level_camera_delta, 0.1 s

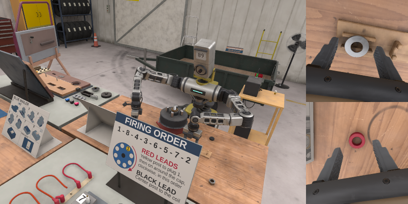R -82 814 1191, 0 100 0, 7 0 100, 55. L 290 833 998, 0 100 0, 83 0 -56, 65. Base. Camera 865, 3 47 88, 100 -6 0

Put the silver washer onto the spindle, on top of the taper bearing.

R500500500 L500500500500500500460 B500500500
